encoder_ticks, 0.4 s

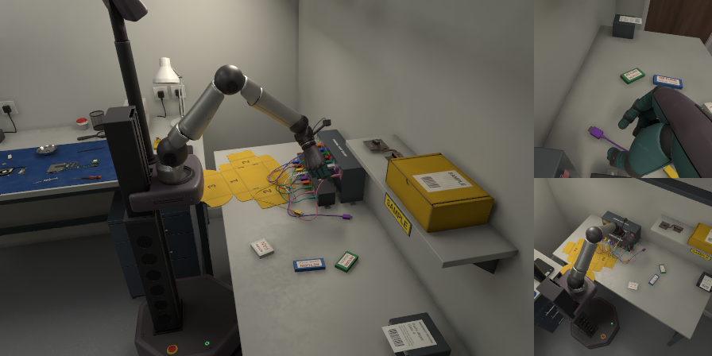R joints 9 42 19 91 108 -61 -18, 639 -100 1008, 49 -11 -87, -22 -98 0, 16, tips 15 25 124, 15 68 125, 6 44 74, -10 41 66, -22 39 60. Torso joints 726. Base. Camera 205 -1341 1819, 13 84 -53, 98 -17 -4
2155,2520,2266,3080,3278,1359,1839,16,15,25,124,15,68,125,6,44,74,-10,41,66,-22,39,60,726,0,0,2048

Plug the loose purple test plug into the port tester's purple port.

2182,2640,2226,2989,3279,1373,1889,16,15,25,124,15,68,125,6,44,74,-10,41,65,-21,39,60,726,0,0,2048
